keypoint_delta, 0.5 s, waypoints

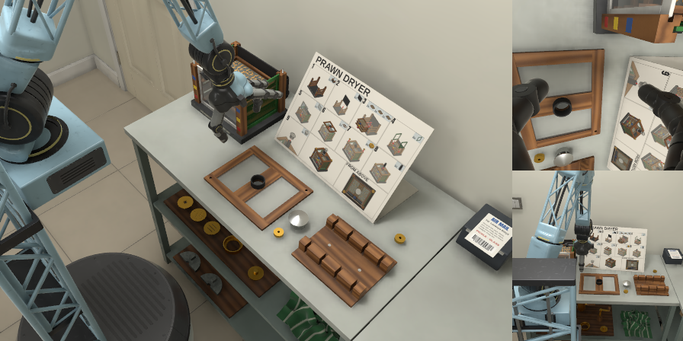R -45 907 1016, 21 95 21, 72 -30 63, 104, tips 0 -69 176, 30 125 157, 0 58 178, -30 125 157. Camera 1066, 0 74 67, 100 0 0

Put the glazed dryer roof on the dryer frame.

R569574425472476468432547435t500516500i500500500m500484500r500500500
